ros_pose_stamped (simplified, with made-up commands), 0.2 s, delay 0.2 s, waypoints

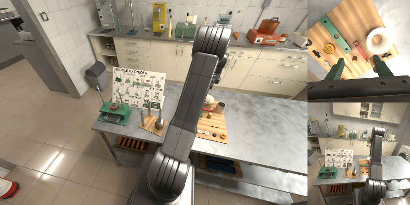R 651 -193 211, 0 0 -100, 86 -51 0, 68. Base. Head 13 45. Camera -88 18 762, 69 16 -71, 23 -97 0
pose: {position: {x: 0.6513, y: -0.1928, z: 0.2107}, orientation: {x: -0.869, y: -0.494, z: -0.001, w: 0.002}}
gripper: {position: 0.0681}
base: {forward: 0.0000, left: 0.0000, turn_left: 0.000}
head: {pan: 0.232, tilt: 0.785}

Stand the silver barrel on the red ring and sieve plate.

pose: {position: {x: 0.6622, y: -0.2980, z: 0.1612}, orientation: {x: -0.865, y: -0.501, z: 0.001, w: -0.001}}
base: {forward: -0.0002, left: -0.0002, turn_left: 0.000}
head: {pan: 0.224, tilt: 0.785}
